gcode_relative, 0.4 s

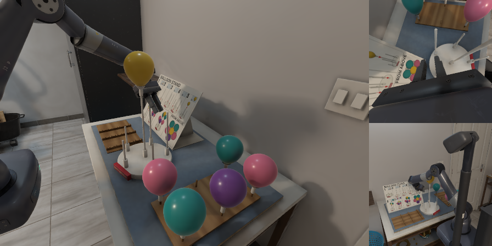R 608 82 1057, 21 -59 -78, -89 -45 10, 23. Base. Camera 321 -548 1340, 50 74 -45, 84 -54 5

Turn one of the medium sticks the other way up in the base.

G91 G1 X-1.8 Y-1.0 Z15.6 A-1.0 B-1.0 C0.3 S24.4
